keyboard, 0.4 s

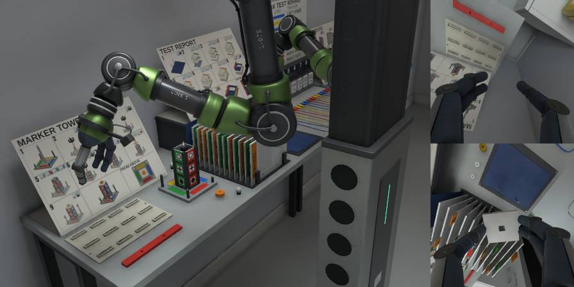R 164 503 1459, -4 100 -4, 100 3 -9, 54, tips 0 -37 146, 12 34 147, -12 35 146. L -311 453 854, -29 95 11, -34 0 -94, 49, tips 0 34 145, 12 -33 147, -12 -33 147. Base. Camera 715, -3 43 90, 100 6 0

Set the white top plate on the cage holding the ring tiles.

R> a51 r16 s42 i1 q9 x15
